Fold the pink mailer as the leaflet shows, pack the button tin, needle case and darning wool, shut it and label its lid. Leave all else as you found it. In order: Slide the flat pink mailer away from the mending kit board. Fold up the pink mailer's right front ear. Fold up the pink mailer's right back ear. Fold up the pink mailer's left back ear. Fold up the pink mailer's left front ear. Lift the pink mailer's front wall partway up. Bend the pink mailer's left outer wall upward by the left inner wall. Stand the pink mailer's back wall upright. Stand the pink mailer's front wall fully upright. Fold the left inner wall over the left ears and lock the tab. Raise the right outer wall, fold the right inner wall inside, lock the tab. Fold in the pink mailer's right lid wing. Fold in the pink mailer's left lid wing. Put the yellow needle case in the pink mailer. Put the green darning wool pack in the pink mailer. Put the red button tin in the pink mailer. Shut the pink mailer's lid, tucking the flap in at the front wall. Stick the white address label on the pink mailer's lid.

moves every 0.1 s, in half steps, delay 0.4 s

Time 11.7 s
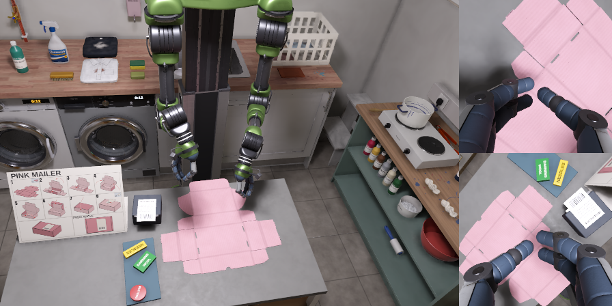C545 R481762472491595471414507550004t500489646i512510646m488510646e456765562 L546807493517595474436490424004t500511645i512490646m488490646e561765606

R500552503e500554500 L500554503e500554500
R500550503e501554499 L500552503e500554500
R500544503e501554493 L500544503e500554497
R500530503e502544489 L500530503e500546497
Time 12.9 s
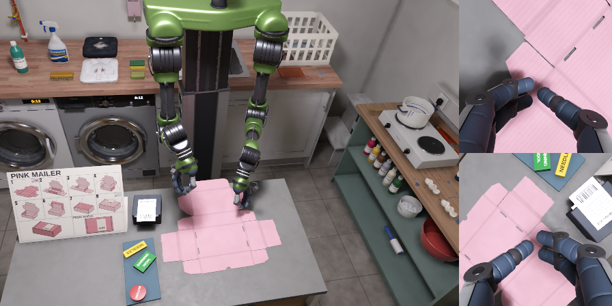C545 R481780472491595471414507550004t500489646i512510646m488510646e456784561 L546825493517595474436490424004t500511645i512490646m488490646e561785606

R504610525498506496500 L507536510
R502612524498506496500 L500532503500496503500
R502612524498508496500 L499522499499498501500
R502612524498508496500
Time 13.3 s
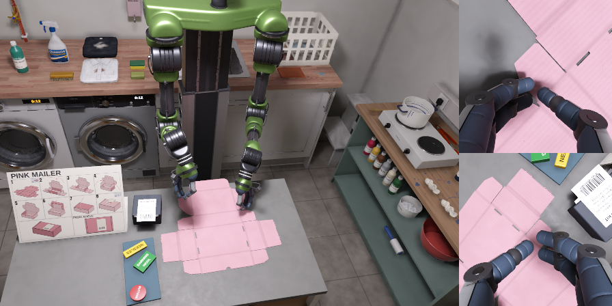C545 R481794475492595471415508552004t500489646i512510646m488510646e453785573 L550831495516595474441488420004t500511645i512490646m488490646e561784610

R504610523498506496500 L499504501
R505608521498506496500
R506596517
R506580511497504497500
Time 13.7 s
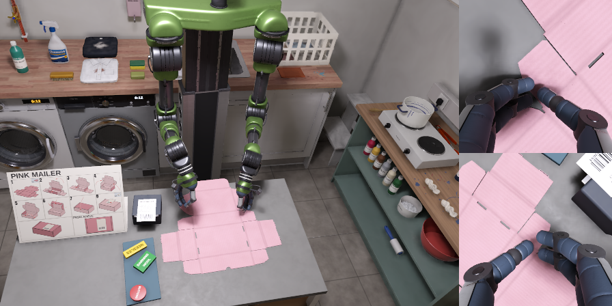C545 R482813478493595471418511556004t500489646i512510646m488510646e450783585 L550835495515595474443487419004t500511645i512490646m488490646e561784610

R506560505
R507544504 L497498500
R516526501 L488498495500502500500
R526510502 L483498492500506500500
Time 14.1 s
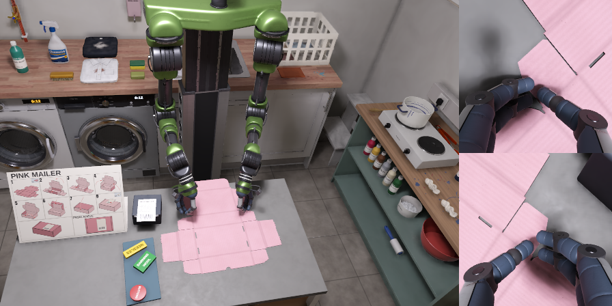C545 R483830481493595470420512558004t500489646i512510646m488510646e448782590 L550836496515595473443486419004t500511645i512490646m488490646e561784610

R533502506 L496498502500502500500
R542498514 L518500519500496500500
R556498525501494499500 L544500541500488500500
R571498536501486499500 L564500557500482500500
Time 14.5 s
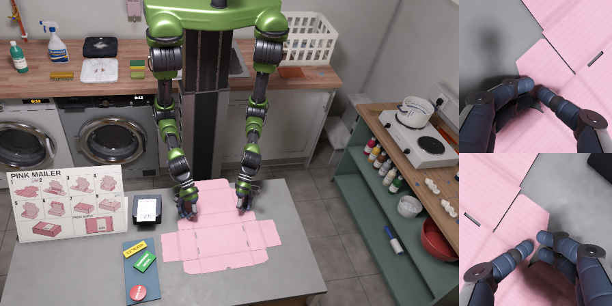C545 R485835481493595470420513558004t500489646i512510646m488510646e447782590 L549835495515595473442487420004t500511645i512490646m488490646e561784609

R582500541500478500500 L575498567500478500500
R585500541500474500500m500500501 L577500566500476500500
R573500535500476500500 L567500557500480500500
R558500529501480499500 L553500543500484500500
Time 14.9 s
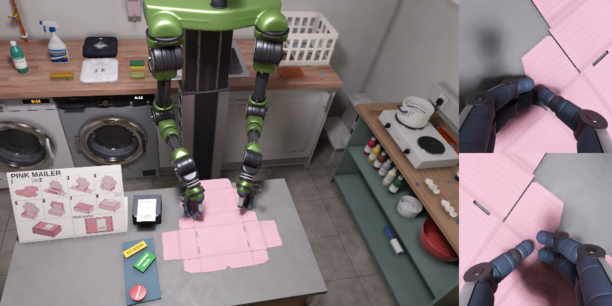C545 R493835484495595470418513556004t500489646i512510646m488510646e445782589 L554835499516595474446487417004t500511645i512490646m488490646e561784615

L534498528
R513500509 L519496518501494499500
R497484503499500499500 L512482511
R493470502499502499500 L507468507
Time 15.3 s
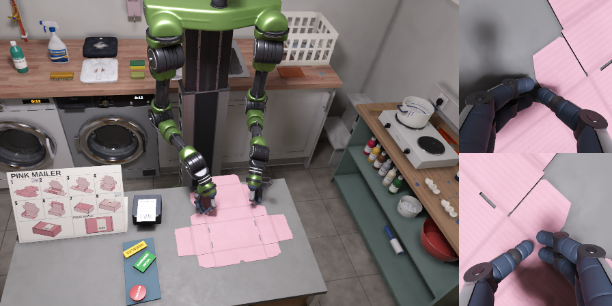C545 R506835490498595469411513545004t500489646i512510646m488510647e443783586 L566835509519595476456486411004t500511645i512490646m488490646e559782624

R492470500 L504470504499498499500
L502482504
hold
R499496501
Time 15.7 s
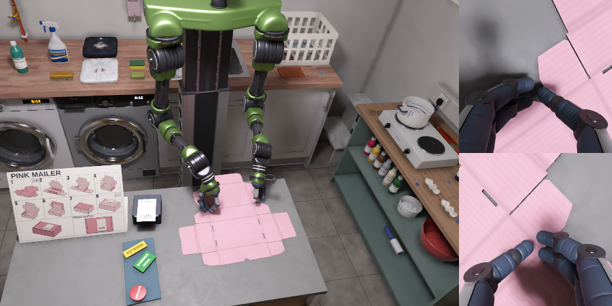C545 R508833491500595469411513543004t500489646i512510646m488510647e442783586 L569833511520595477459487410004t500511645i512490646m488490646e558781626

hold
hold
hold
hold
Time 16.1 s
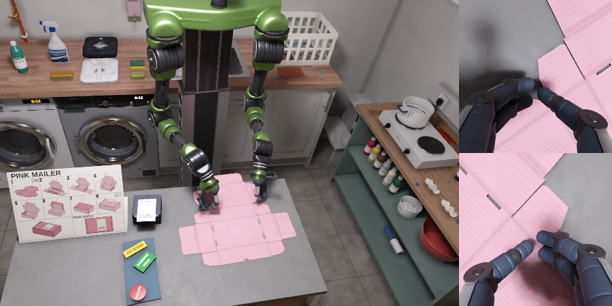C545 R507831491500595469411514543004t500489646i512510646m488510647e442782586 L569831512520595477459486410004t500511645i512490646m488490646e558781627

R501502499 L499500499
hold
hold
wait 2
R518498478507490501500t500496500i500504501m500504500 L510498471500512506500t500505500i500496500m500496500
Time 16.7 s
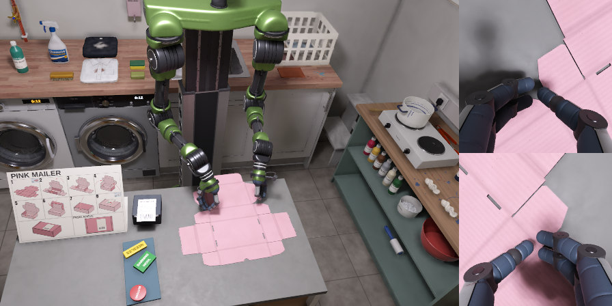C545 R507831491500595469411514543004t500489646i512510646m488510647e443783586 L569831511520595477459486410004t500511645i512490646m488490646e558781626

R537500455513478504500t500488500i500513501m500512500 L523498440498526511500t500513500i500487500m500487500
R550500434519468506500t500480500i500520501m500520500 L535498412496536516500t500515500i500486500m500486500
R555500426520464505500t500475500i500526500m500525500 L539498402496540519500t500511500
R557498427520464505500t500477500i500523500m500524500 L539496400496542519500i500494500m500494500
R557498427520464505500 L537494401495542517500
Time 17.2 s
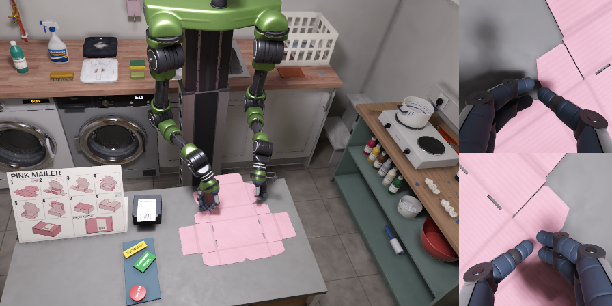C545 R508831489500596471410512541007t500487646i512511646m488511647e446784582 L569831509518595476457486411008t500513645i512488646m488488646e557782622

R555498431520464505500i500508499 L536494402495542517500
R555498431520464505500 L536494402495540517500
R555498431520464505500 L537494401495540517500
R554498433520466505500 L539496400494542516500
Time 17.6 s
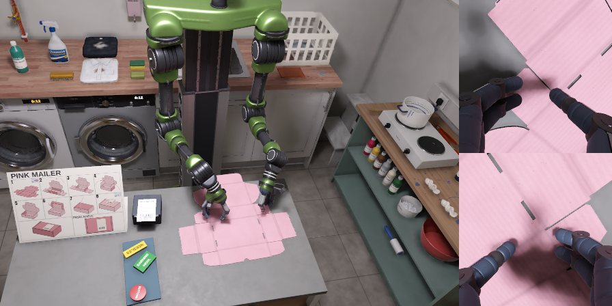C545 R518832477501598482403506523060t500461646i512538647m488538647e458784563 L575831493502596473439479423033t500526646i512476647m488476646e560785602

R538498453513476504500 L539496400494542516500
R520496475507486501500 L539494400494540516500
L533494405495538514500
L532492412495534512500
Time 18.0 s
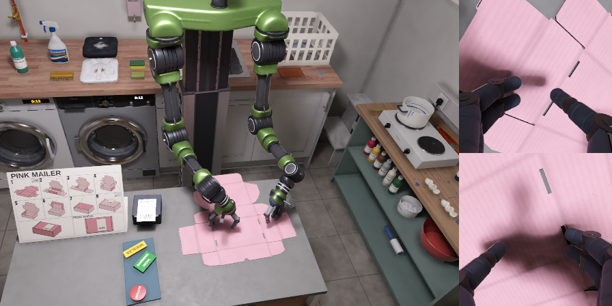C545 R527832466500600494400501503070t500456646i512543646m488543647e469780543 L581831476486595471426471440034t500526646i512475647m488475646e569782579

L524494430496528510500
L514494458
hold
hold
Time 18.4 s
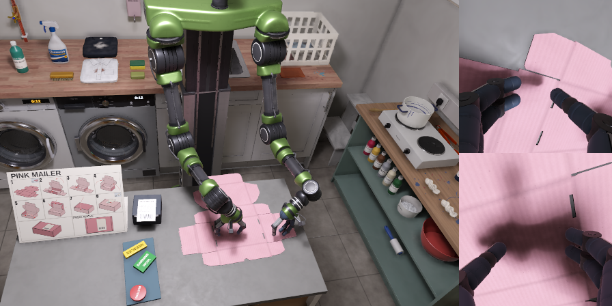C545 R531832461500600499400499494070t500456646i512543646m488543647e472777537 L587831459471592473417462460034t500526646i512475647m488475646e582770556

R499504504 L497498503
R499514504
R497526503501500501500
R499532501
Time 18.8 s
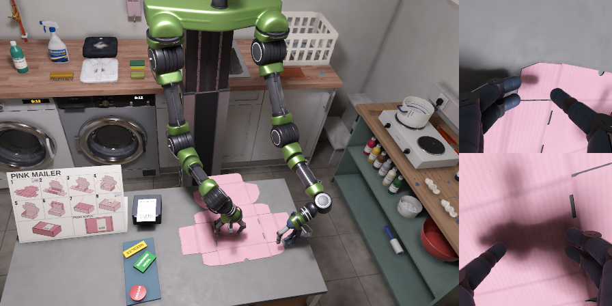C545 R531832461500600499400500494070t500456646i512543646m488543647e472777537 L590830452465590475415459468034t500526646i512475647m488475646e587762546

R499528501503498500500
R499518501
Rt500499500m500499500
Rm500499500
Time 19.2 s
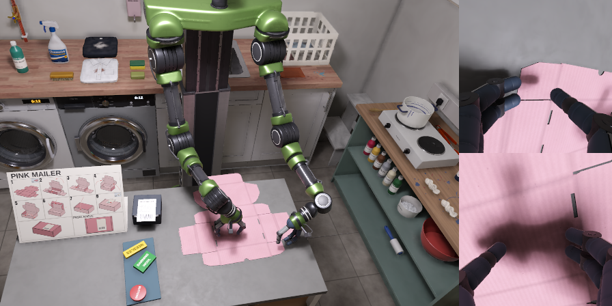C545 R531835461499600499400499494070t500456646i512543646m488543647e472777537 L590830452465590475415459468034t500526646i512475647m488475646e587762546

hold
hold
L497510500499500499500
Rt500498500i500500501 L494520500497498497500
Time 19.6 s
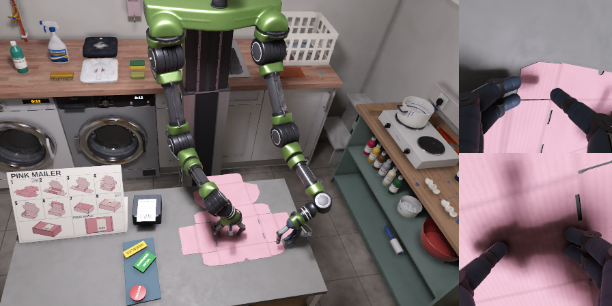C545 R531836461500600500400500494070t500457646i512543646m488544646e472777536 L589830452466590475415459468034t500526646i512475647m488475646e587762546

Rm500498501 L492528500496498496500
L489528500
L484520499
R497512503500500500500 L480512498
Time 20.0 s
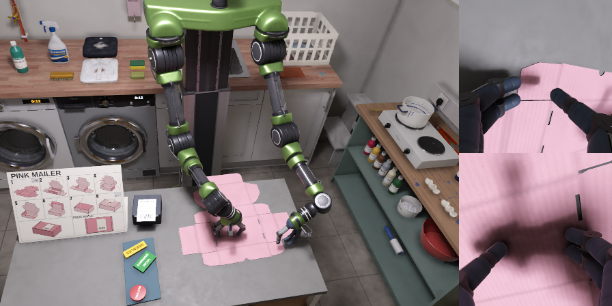C545 R531836461500600500400500494070t500457645i512543646m488544646e472777536 L589832452466591474414459468034t500526646i512475647m488475646e587762546

L483508498
Rm500498500 L486506498
Rm500497500 L487498499501500501500m500502502
Rt500497500 L489486500503502506500
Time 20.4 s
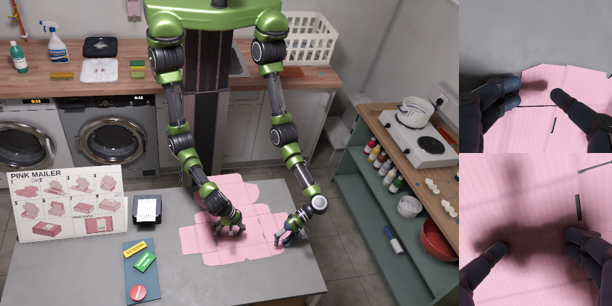C545 R531836461499600500400499494070t500457645i512543647m488544647e473777536 L588835452468591473414460468035t500526646i512475647m488474646e586762546

L487470499503506508500m500504501
Rt500497501 L483456498506508511500m500507500
Rt500497501 L476446497508510512500m500510499
L467444494509510514500m500513498
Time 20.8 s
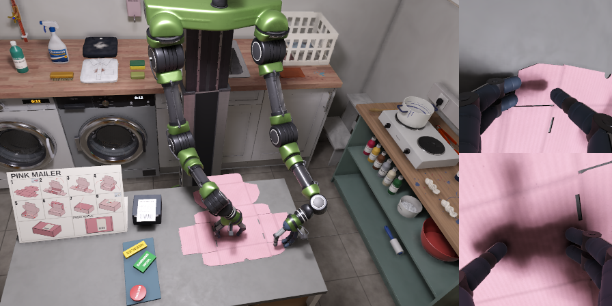C545 R531836461499600500400499494070t500457645i512543647m488544647e473777536 L587834451468591474414460468037t500526646i512475647m488470647e586762546

L456450492510510512500m500516497
Rm500497500 L449458491509508511500m500519496
L442470489507508510500m500521495
Rt500495500 L439486489m500521495
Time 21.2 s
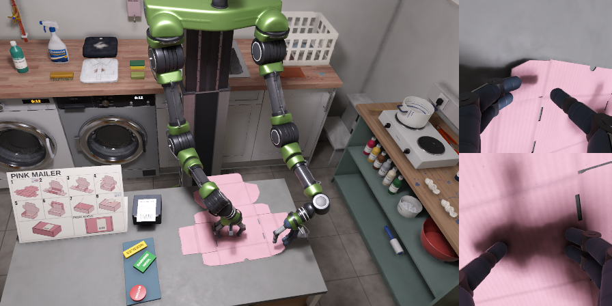C545 R531836461499600500400499494069t500457645i512543647m488543647e472777536 L585826451462590479415457471040t500526646i512475647m488465649e586760543

L437498488503504506500m500513498
L443502488501502501500m500504500
Rt500496501m500499501 L446506488501500499500m500499502
Rm500500501 L447512489501500496500m500496502
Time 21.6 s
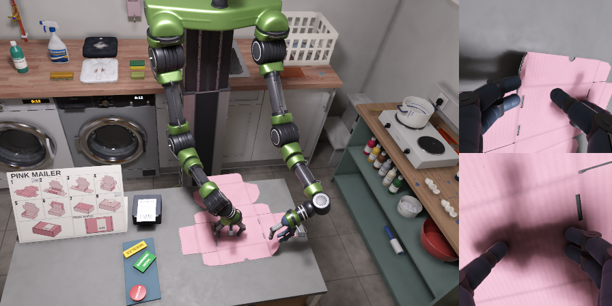C545 R531836461500600499400500494069t500457646i512543647m488542646e472777536 L577819449457589485415454473030t500526646i512475647m488483644e584758540

L449520491501498493500m500493502
L450528489501498493500m500491502
Rm500501500 L454536490500496492500m500490503
Ri500502500 L460542493497496489500m500489503
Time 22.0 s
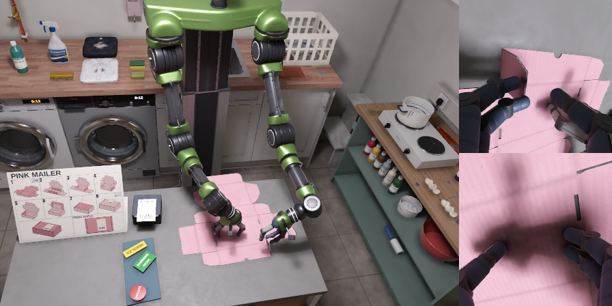C545 R531836461500600500400500494069t500456646i512542647m488541647e472777536 L567820447457589486415455473029t500526646i512475647m488487644e580758539

Rt500497500 L467552494494494486500m500489502
Rm500502501 L474556495491492486500m500492501
L483542498
L490524499497496494500
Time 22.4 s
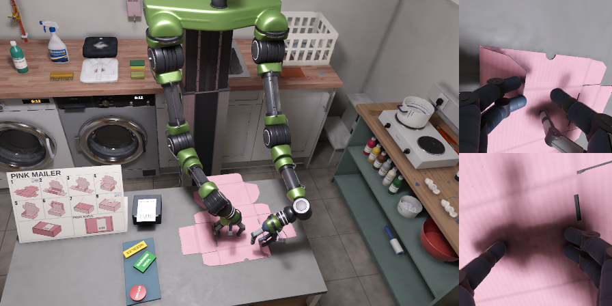C545 R531836461500600500400500494069t500456646i512542647m488541647e472777536 L560826445462591486413459472033t500526646i512475647m488478646e576759539

L494512500
Rm500502500 L497506500
Rt500496499i500499500 L506486503502504507500m500497502
L517462505505508513500m500497503
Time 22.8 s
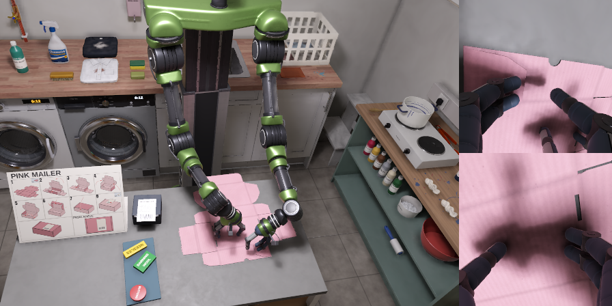C545 R531836461500600500400500494069t500456646i512543647m488542647e473777536 L557832444468593482412464470035t500526646i512475647m488474646e573762540

L531448507505508515500
Rm500503501 L543444510505506515500
L547452514502504513500m500501500
Rt500498501 L550458514500502511500m500502499
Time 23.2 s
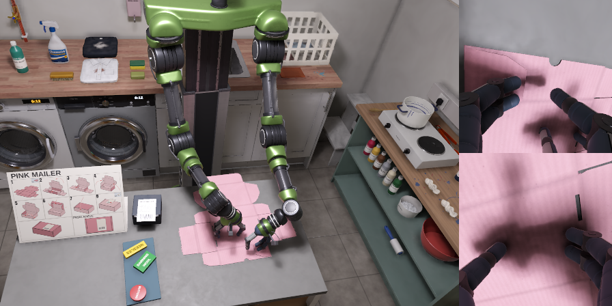C545 R531836461499600500400499494070t500455645i512543646m488542646e473777536 L558831445466593484412463471036t500526646i512475647m488472647e574761540

L549468512499502507500m500503499
Rt500499501m500504501 L546474512499502504500m500503499
R497512503 L540482518497504503500m500502499
L535488527
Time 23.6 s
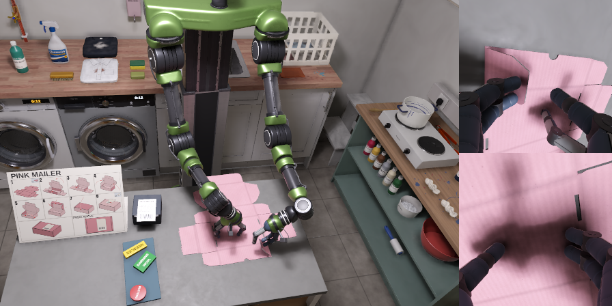C545 R531836461499600500400499494071t500455645i512543646m488542646e473777536 L565822446459590486414456473036t500526646i512475647m488472648e579759539

L528496540
Rt500499500 L523502554
L520512581
L518520604500500503500
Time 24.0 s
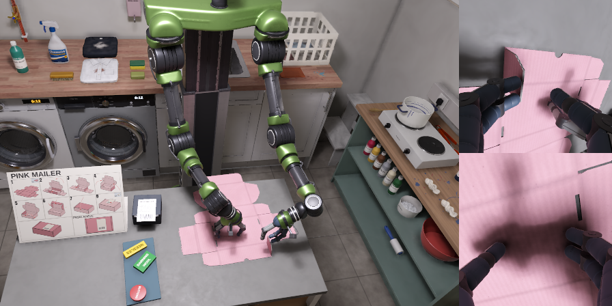C545 R531836461499600500400499494071t500455646i512544647m488543647e473777536 L572819449456589486415454475035t500526646i512475647m488475647e582760541

Ri500498500 L514528623500498503500
L510532630
L508534633503498503500
Rt500500501m500504500 L506534631
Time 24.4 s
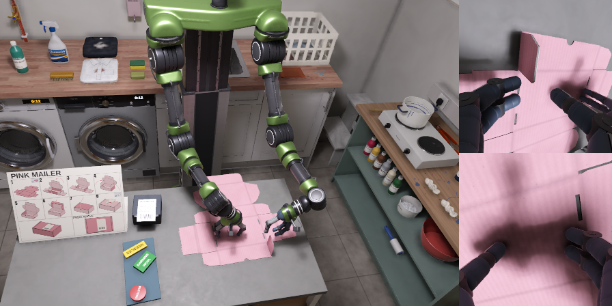C545 R531836461499600500400499494071t500455645i512544647m488543647e473777536 L576820461456589485415454475034t500526646i512475647m488475647e581768552

L506534631503498503500
L505534624
L502524589503500503500
Ri500498500 L499512548
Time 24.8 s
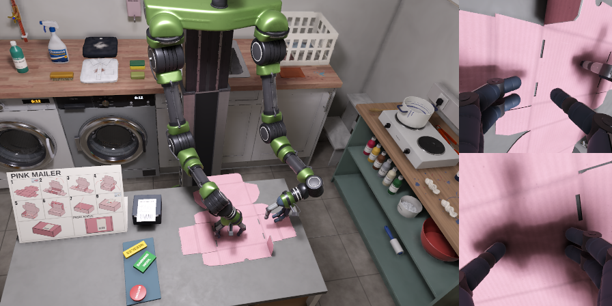C545 R531836461499600500400499494071t500455645i512543647m488543647e473777536 L578825483455588485416453473034t500526646i512475647m488475647e576778571

L498504514501500501500
Rm500503501
Rt500499500
hold
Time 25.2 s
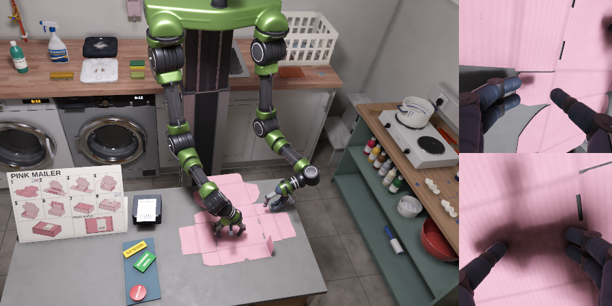C545 R531836461500600500400500494070t500456646i512543646m488543646e473777536 L579830499454588485417452473034t500526646i512475647m488475647e572782583

L497504500
L497514500500502500500
L494522500
L493526499499502499500
Ri500498501 L489522498
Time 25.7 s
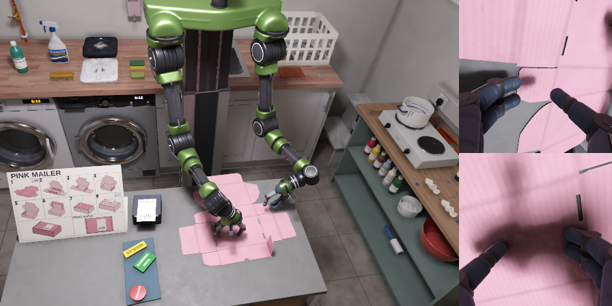C545 R531836461500600500400500494070t500456646i512543646m488543647e473777536 L579830499454587486417452472034t500526646i512475647m488475647e571782584

Rm500502501 L481514496
L481506496
Ri500499500
L490498499
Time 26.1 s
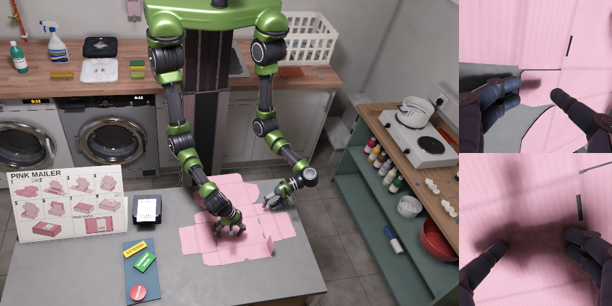C545 R531836461500600500400500494070t500456646i512543647m488543647e473777536 L578834499454588486417452473034t500526646i512475647m488475647e571782583

Rm500502500 L492488500m500503500
Rt500499500 L489474498
L486460498i500502500m500505500
L477450495i500504500m500507500
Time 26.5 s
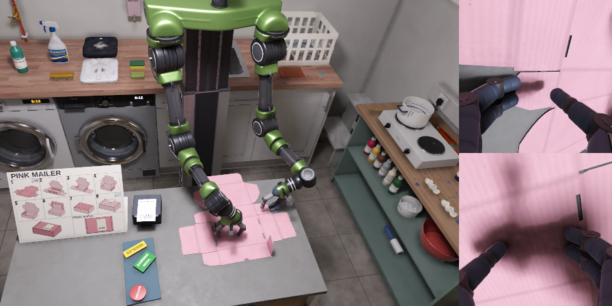C545 R531836461499600500400499494070t500456646i512543647m488544647e473776536 L576834499455588486416452474036t500526646i512474647m488472646e571782584

L467446494500500500500m500508499
Rt500499500i500499500m500501500 L459450492i500506499m500510499
L453456489m500511498
L446466488i500507498m500512498
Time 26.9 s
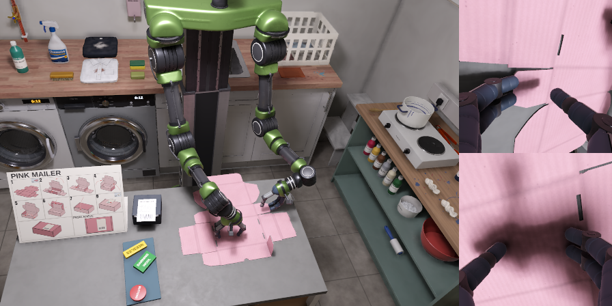C545 R531836461499600500400499494070t500456645i512543647m488544647e473777536 L575829498455588486416452473039t500526646i512471647m488469648e570783585

Rm500499500 L441478487499500501500i500501500m500513498
Rt500498500 L439490487i500498500m500511499
Rm500498500 L440500485500500500500m500505500
Rm500498501 L441508487500500497500i500493502m500500501
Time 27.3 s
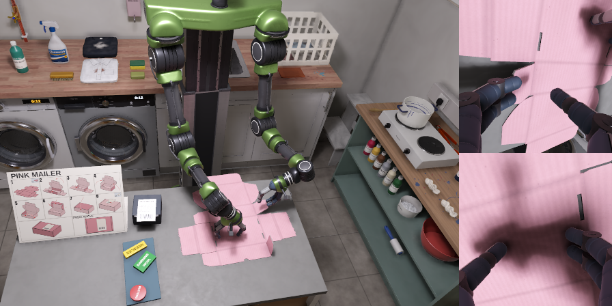C545 R531836461499600499400499494070t500457645i512543646m488545646e473776536 L569821497456589486416454473035t500526646i512477646m488473646e568783585

L444516487501500496500i500490503m500497501
Ri500500501 L447524489501498496500i500489504m500495502
L450530489503498494500i500487504m500493502
Ri500501501m500498501 L454538490503500494500i500485504m500491502
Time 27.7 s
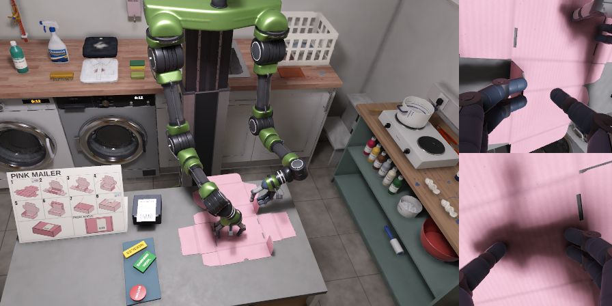C545 R531836461499600499400499494070t500456645i512542646m488544646e473776536 L559819495456589487415454474027t500526646i512482644m488483645e566783586

Rt500500501 L459542492503500494500i500488503m500489503
L464546491501500493500i500500499m500491502
L470554494501500493500i500505499m500494501
Ri500501500 L479548497
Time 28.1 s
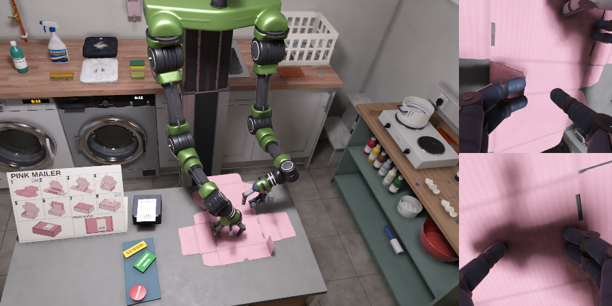C545 R531836461499600500400499494070t500455645i512542647m488544647e473776535 L551823493460591488414458473032t500526646i512473648m488481646e564784587

L487532499
Rm500497500 L496514499
hold
Rm500496500 L501496501i500501500m500499501
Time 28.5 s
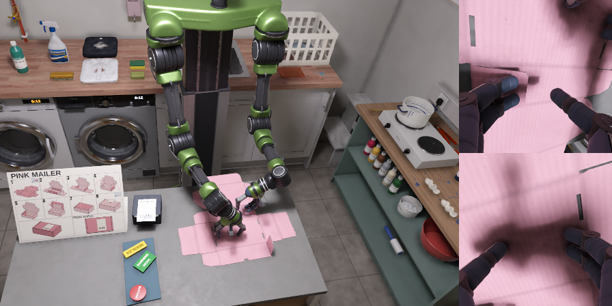C545 R531836461499600499400499494070t500456646i512542647m488544647e473777536 L546831492463592489412461472036t500526646i512473647m488473647e563784587

Ri500501500 L511472502499500504500
L523454505497500506500
Rt500499500i500502500 L534446507497500509500
Rm500496500 L540452513497500509500
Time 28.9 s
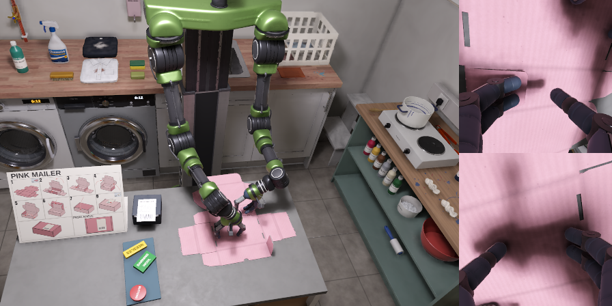C545 R531836461500600499400500494070t500456646i512543647m488544647e473776535 L546832492464592489412462472035t500526646i512475647m488474646e563784587

Rm500495500 L546460512497500509500m500501500
L546466512m500502500
L544472511m500502499
L541478508501498499500
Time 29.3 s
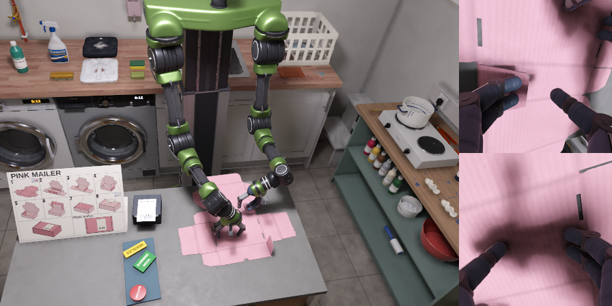C545 R531836461500600500400500494070t500456646i512542647m488544647e473777536 L550825493460591488413458473035t500526646i512475647m488473647e564784587

Ri500503500 L538484500503498494500
L534490490504498493500
Rm500494500 L529496481504500490500
L523500469504500487500
